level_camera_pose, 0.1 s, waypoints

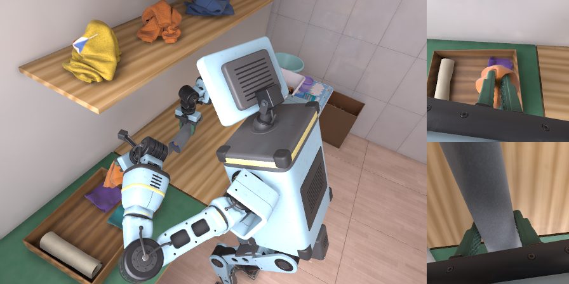R -29 964 1060, 1 100 0, 90 -1 -44, 50. L -244 792 683, -62 70 36, 61 13 78, 11. Base. Camera 1149, 7 69 72, 99 -10 0
R493741515501600500590499456050 L439698421438570536561513578011 B500500500

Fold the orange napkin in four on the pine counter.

R493741515501600500590499456044 L439698421439571535560513579006 B501508500
